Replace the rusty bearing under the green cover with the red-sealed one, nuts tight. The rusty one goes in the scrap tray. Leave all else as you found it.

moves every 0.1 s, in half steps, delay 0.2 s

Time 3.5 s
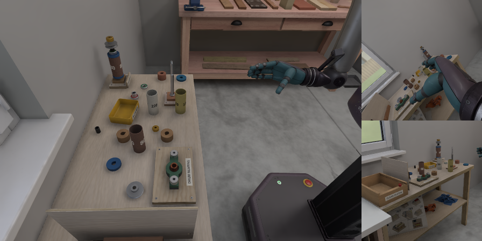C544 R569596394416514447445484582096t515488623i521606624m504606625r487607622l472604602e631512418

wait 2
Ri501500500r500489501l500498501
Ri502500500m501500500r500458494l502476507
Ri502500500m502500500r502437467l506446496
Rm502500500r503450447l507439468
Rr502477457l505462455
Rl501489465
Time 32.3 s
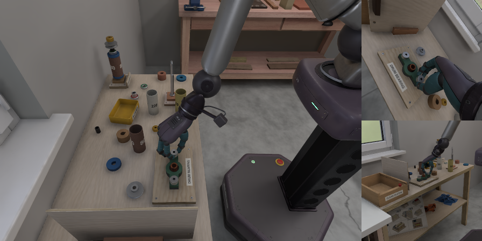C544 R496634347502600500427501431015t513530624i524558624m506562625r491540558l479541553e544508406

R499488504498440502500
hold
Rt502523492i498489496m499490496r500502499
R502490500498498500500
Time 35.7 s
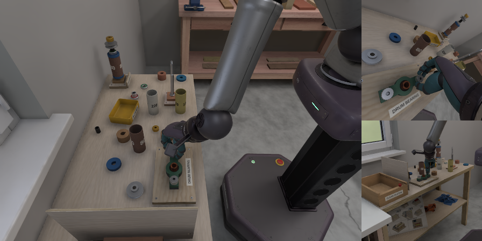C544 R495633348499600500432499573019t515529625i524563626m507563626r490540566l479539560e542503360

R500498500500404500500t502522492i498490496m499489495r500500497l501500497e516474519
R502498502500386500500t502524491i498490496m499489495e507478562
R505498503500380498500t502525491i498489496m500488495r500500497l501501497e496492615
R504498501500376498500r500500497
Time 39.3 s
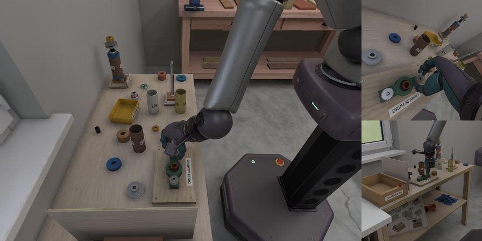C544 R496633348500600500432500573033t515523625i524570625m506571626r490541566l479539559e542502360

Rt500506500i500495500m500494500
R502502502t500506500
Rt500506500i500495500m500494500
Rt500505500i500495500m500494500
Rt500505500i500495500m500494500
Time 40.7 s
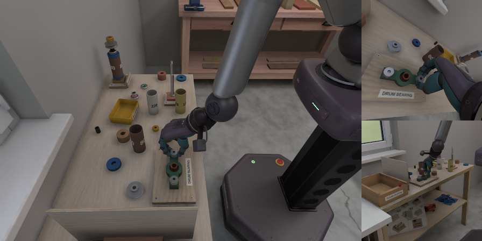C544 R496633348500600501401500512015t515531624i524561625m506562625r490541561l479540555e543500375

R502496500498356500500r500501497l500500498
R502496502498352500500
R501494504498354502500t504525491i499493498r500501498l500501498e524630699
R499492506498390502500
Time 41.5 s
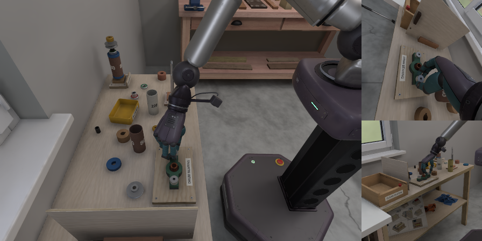C544 R496633348501600501463501407015t515531624i524561625m505562626r490542556l478542551e546521422

Ri498491496r500501500
hold
hold
R500494500t500514496i499495499m500493497
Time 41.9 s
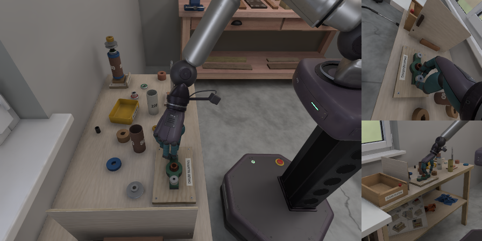C544 R496633348500600499466500406015t516531624i524561625m506562626r490543556l478542551e547522423

R500496500500508500500t500501500i500499500m500499500
R502498498500546500500t500498500i500502500m500502500r500499500
R503500497500590498500t500497500i500504500m500504500
R503500497500624498500t500493499i500509500m500509499r500499501l500499501
R502500500500642500500i500507500r500499502e477386294
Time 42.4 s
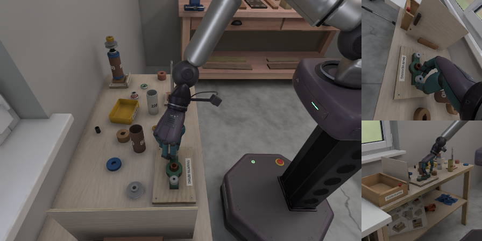C544 R496633348500600499449500414021t515527625i524563625m506564626r490542556l478542551e546516418

R499496506502644502500m501504499r500499506l500498505
R499496513505640503500t500499500r500499505l500499504e495436282
R499496513505632503500t500501500e505460301
R500496510504626501500r500500502l501500502e514478315
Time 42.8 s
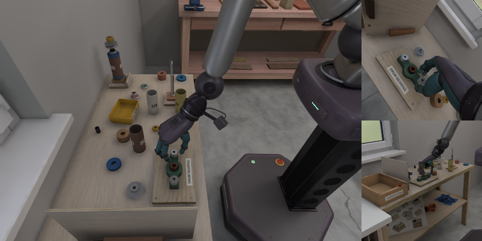C544 R496633347501600498404500472034t515522624i524570625m506571625r490541561l478539555e543501387

R502496508504622501500r500500502e512494346
R501496504502622502500r500500502e501512398
R505500503502624500500r500500502l500500502
R509502502502596498500r500500502
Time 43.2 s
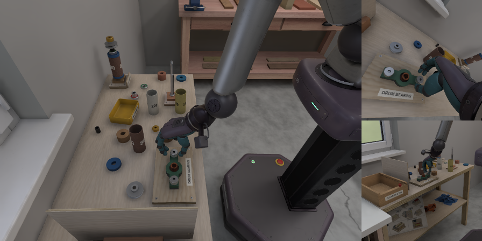C544 R494632348498600499408499538032t516523624i524570625m507571625r490540564l479539557e544499363

R510504500501560496500
R510502500l500500501
hold
hold
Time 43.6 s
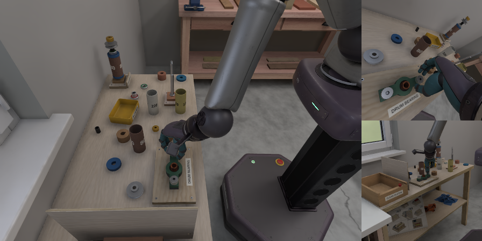C544 R495633348499600500431500573032t516523624i524570625m507571625r490540566l478539559e542502359

hold
R500500502t499504500i500496500m500496500
R500502502
Rt500504500i500496500m500496500
Rt500503500i500496500m500496500
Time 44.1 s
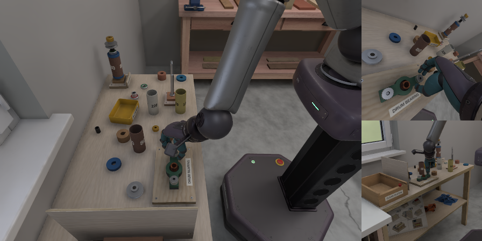C544 R496633348500600500432500573029t515525624i524568625m507569625r490540566l478539559e542502359

Rt500503500i500496500m500496500
R502498502500494500500t500503500i500496500m500496500
R500498502500462500500t500504500i500496500m500496500
R500498502500426502500t500499500i499500500m499500500
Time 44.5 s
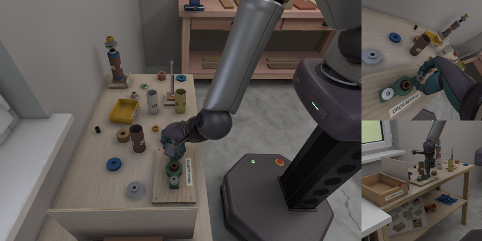C544 R495633348500600500432500573020t515529624i524564625m507564625r490540566l478539559e542502359

R500498502500398500500t501509498i499497499m500496499r500500499l501500499
R504498501500386498500t502519494i498493498m500493497r500500497l501500497e502484577
R507500503500384498500t502525491i499490496m500490495e492496626
R505498503498378500500t501523492r500500497l501500497
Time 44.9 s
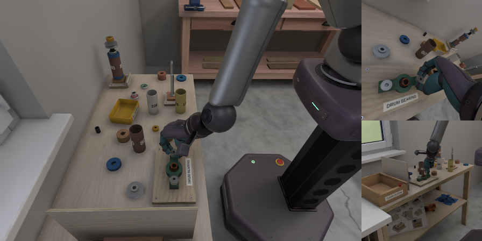C544 R495633348499600500410499543018t516528624i523561625m506562625r490540565l479539559e544499363

R504498501498372500500t500523492i499490497m499488495r500500497l501500498e496524685
R504496501498364500500l500500498
R504496501498356500500r500500497l500500498
R503496503498352500500i498492497l500500498
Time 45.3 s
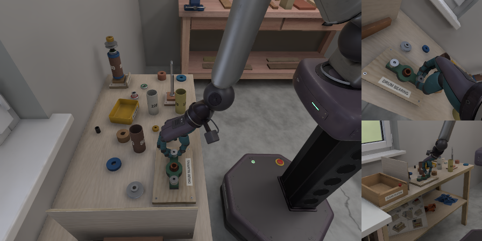C544 R496633347501600500402501478015t517531624i524559624m506562624r490540561l479539555e543501388

R501496506498354502500r500501497l500501498
R498492509498388502500
R497488507499432504500
R497488505498470502500r499501498l500501499
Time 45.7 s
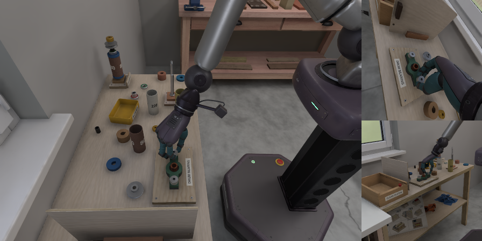C544 R496633347501600500447501415015t515530624i523558624m506562625r490541558l479540553e546517419

hold
hold
Rr500502499l500501499
hold
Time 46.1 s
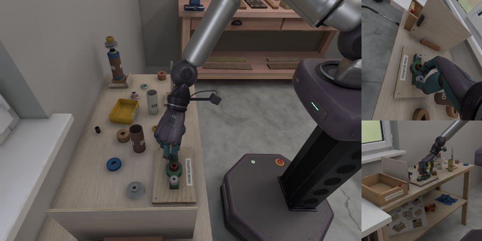C544 R496633348500600500466500406015t517531624i523560625m506562625r490542556l478541552e547522423

hold
R498494500t499513496i499494498m500492497
R498498500498510500500t500502500i500499500m500499500r500499500
R498498498500546500500t500498500i500502500m500502500
R500500498500590500500t500497500i500504500m500504500
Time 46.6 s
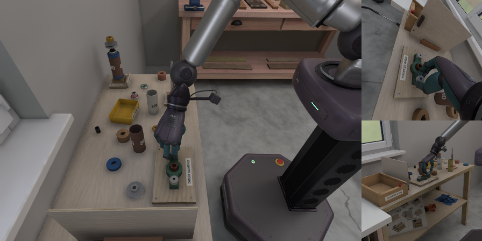C544 R496633348500600500466500406016t517530624i524560625m506563626r490543556l478542551e547522424

R500500498500626500500t499493500i500508500m500507500r500499502l500499501e479376333
R500498500500642502500t499493499i500508500r500497503l501497503e478384290
R497496507502644502500t499496500r500499506l501497506
R496494511505640503500t499499500r500499504l501499504e496434280
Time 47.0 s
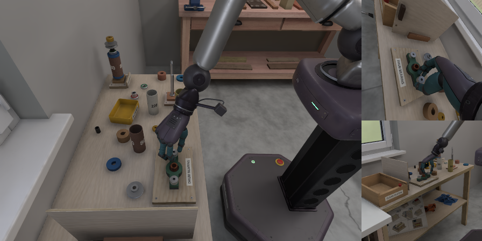C544 R496633346502600498422500438030t516524624i524568625m506570626r490541557l478541552e544507404

R498494511505634503500m501500499r500500503l500500502e506460296
R500494510505626503500r500500502l500500502e513478311
R501496506502622502500r500500502l501499502e514494344
R501496504502624502500r500500502l501499502e502512395
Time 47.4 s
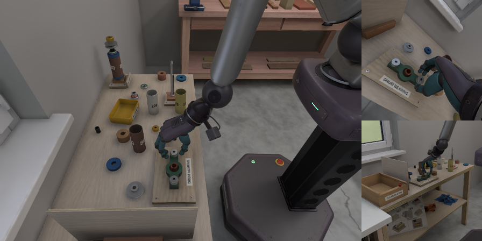C544 R495633348500600499400500506032t515523624i524570625m506570625r490540562l478539556e543499373

R504498501502624500500r500500502l501500502
R511500502502598498500r500500502
R512502499502560498500r500500502
R510502500502528498500l500500501
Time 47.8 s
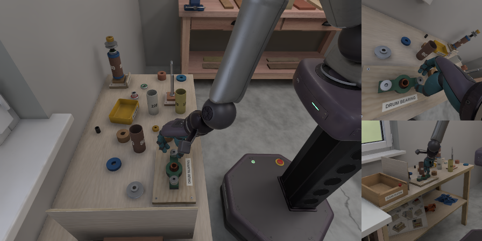C544 R495632348498600499424499565032t515523624i524570625m507570625r490540565l479539559e543500359

hold
hold
hold
hold
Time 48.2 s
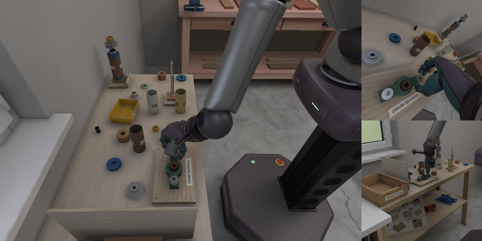C544 R496633348499600500432499573032t515523624i524570625m507570625r490540566l479539560e543502358

Rt500505500i500496500m500496500
R500500502
Rt500505500m500496500
Rt500504500i500496500m500496500
Rt499504500m500496500
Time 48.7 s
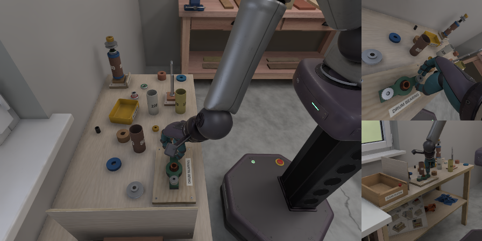C544 R496633348500600500432499573024t516527624i524567625m507567625r490540566l479539560e543502358

R502500502500494500500t499504500i500496500m500496500
R500498502500462500500t500499500i500496500m499500500
R500498502500426500500i500496500m500501500
R500498502500398500500t500508498i499499499m500497499l500500499
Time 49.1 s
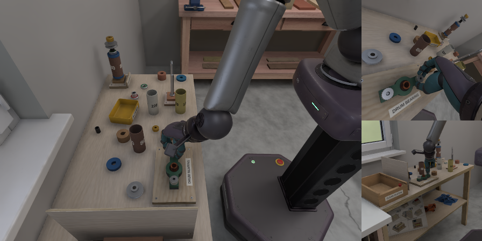C544 R495633348499600500429499570019t515529625i524563625m506564625r490540566l479539560e543502358

R507500503500386498500t501518495i499495498m500492497r500500497l500500498e501484580
R507500503500384498500t502527491i498492497m499489496l501500497e491496629
R505498505498380500500m499489496r500500497
R503498503498376500500t500523491i499491497r500500497l501501497
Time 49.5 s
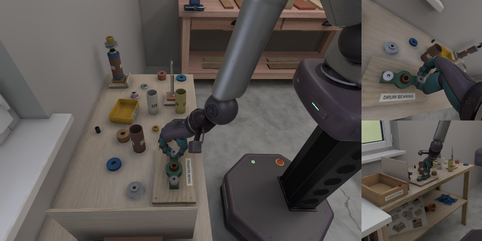C544 R495633347500600500402500521015t517531624i523560624m506563625r490540564l479539558e544499367

R502498502498368500500t498523492r500500497
R502498502498360500500m500489495r500500497l500500498
R503498503498354500500i498493497r500500497l500500498
R499496506498352502500e523636712
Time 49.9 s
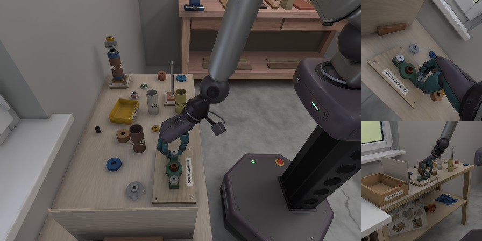C544 R496633347501600500412501453014t516531624i524558624m505562625r490540561l479539555e543503394

R498494509499382504500t501524491i499495499r500501497l500501498
R496490509497426505500
R495488505
Rt499523491i499493497r499501499l500501499
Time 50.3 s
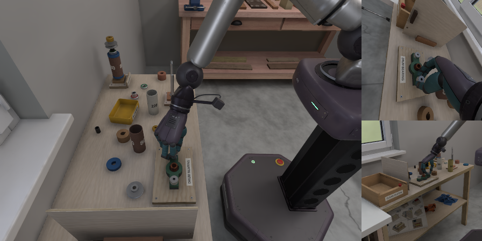C544 R496633348501600501461501408014t517532624i523559625m505563625r491541557l479540552e546519421

R496490501
hold
Rt498522492r500502499l500501499
hold
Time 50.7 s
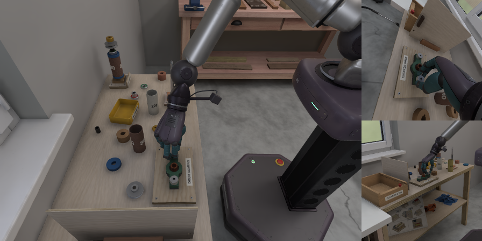C544 R496633348500600500466500406014t517532624i524560624m506563625r490542557l478541552e547522423

R496492501t498514495i499495498m500492496r500501500
R496496501t500503499i500499499m500498499r500499500l500499501
R496498499500514500500t500498500i500502500m500501500
R497500497500556500500t500497500i500503500m500503500r500499500
R497500497500598500500t499493500i500507500m500506500r500499501
R500498498500630500500t498492500i500509501m500507500r500499504l500500503
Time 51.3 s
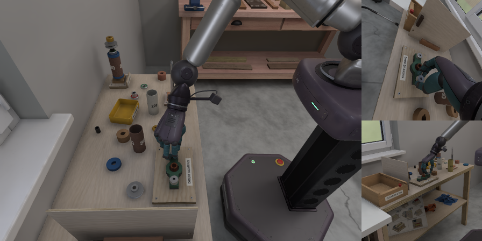C544 R496633348501600500459500409019t518529624i524562624m506565625r490542556l478541552e546520422

R500496502500642502500i500507501m500504500l501499503e479388286
R497494507503644503500t499498500r500499507
R496494511503640503500t499500500m501499500l501498503
R498494511505630503500t499501500r500500504l501499503e507466302
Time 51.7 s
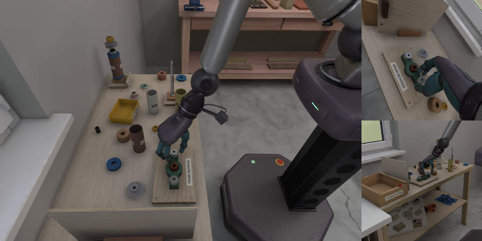C544 R496633347501600498409500458034t516522624i524570625m506571625r490540561l478540555e543502393

R500494508502622502500r500500502l501499503e517482321
R501496504502618502500e516498355
R500496502502618502500r500500501l500500502e504514405
R504498499502618500500
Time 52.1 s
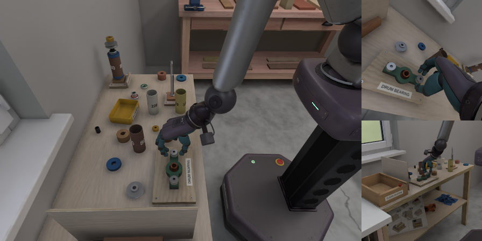C544 R495632348499600499403500525032t515523624i524570625m507570625r490540565l479538558e544498365

R510502500502594498500
hold
hold
R504500499500508498500
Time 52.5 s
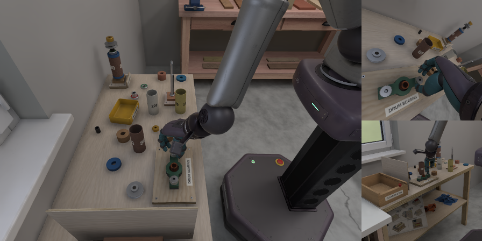C544 R495632348499600500429499571032t515523624i524571625m507570625r490540566l479539559e543501358

hold
hold
hold
Rt500505500i499495500m500495500
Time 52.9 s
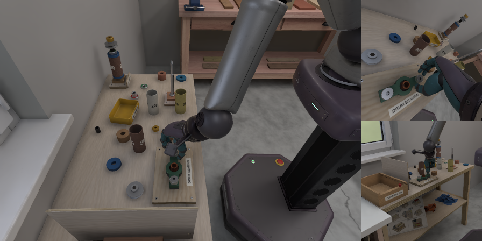C544 R496633348500600500432500573032t515523624i524571625m507570625r490540566l479539559e543502357

R502500502
Rt500505500i500495500m500495500
Rt500504500i500495500m500495500
Rt500504500i500495500m500495500
R500500502500494500500t500504500i500495500m500499500
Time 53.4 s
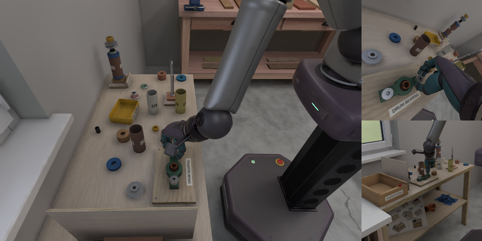C544 R496633348500600500432500573022t515528624i524565625m507565625r490540566l479539559e543502357

R500500500500464500500t500504499i500498499m499497499
R500500500500430502500t501514496i499494498m499493497r500500498l500501498
R500498502500402500500t502522492i498490496m499489495r500500497l501500497
R504500501500392500500t503524491l501500497e500482567
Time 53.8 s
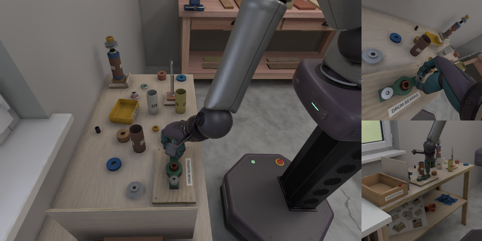C544 R495633348500600500426500567018t515529625i524562625m506563625r490540566l479539559e544501358

R505498503500388498500t502525491i498490497m500489496r500500497l501501497e490494619
R502498502498384500500r500500497l501500498
R502498502498378500500r500500497l500500498
R504498499498370500500m500489495r500500497l500500498
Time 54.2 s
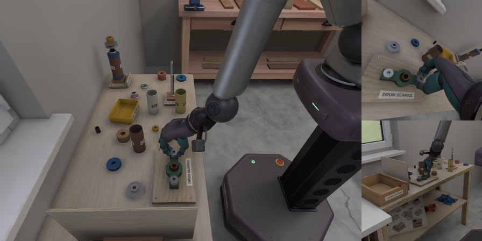C544 R495633348500600501401500516015t516531624i523561625m506562625r490540562l479540555e543499372

R504498499498360500500
R502498502498354500500r500501497l500501498
R500496502498352500500e523632722
R499494506498376502500
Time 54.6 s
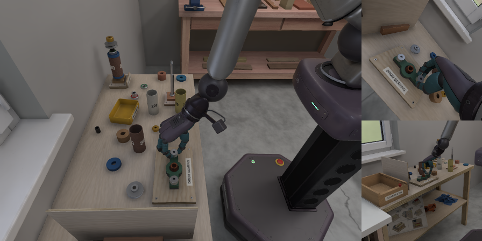C544 R496633347501600500415501447015t514531624i523560625m506562625r490540559l479540553e544505402

R499490506497418503500r499501499l500501499
R499488504
hold
Rt502518494i499494498m500492497r500501499l500501499
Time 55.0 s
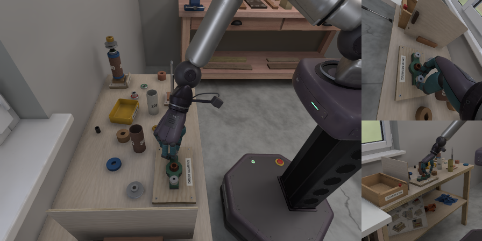C544 R496632348501600500462500407015t515531624i523560625m506562625r490541557l479541551e547521423

hold
Rr500501499
Rt501517495
hold
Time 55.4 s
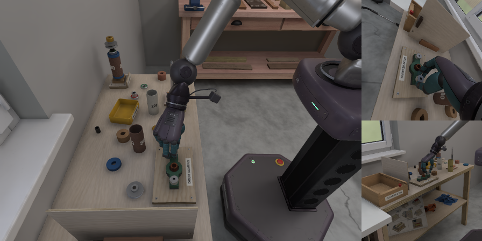C544 R496632348500600499466500406016t515531624i524561625m506562625r490542556l478542551e547522424

hold
hold
R502498498
hold
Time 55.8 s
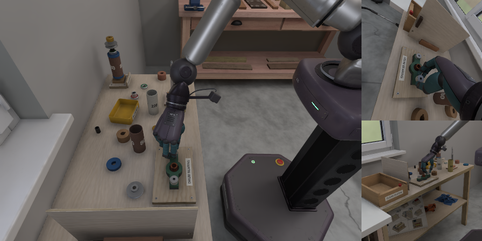C544 R496632348500600499465499406016t515531624i524561625m506562625r490542556l478542550e547522424

hold
hold
R502494500
R502490500500508500500
R502492500500546500500
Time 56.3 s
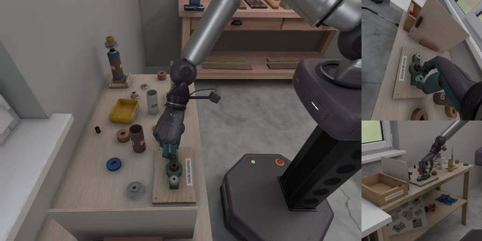C544 R496631348500600499465499406016t515531624i524561625m506562625r490542556l478542550e547522424

R503496497502590500500
R503498497502626500500
R500494502500638502500t500519493i499491497m500490496r500501500e485378286
R501492516501616504500t500522492i499490496m500489495
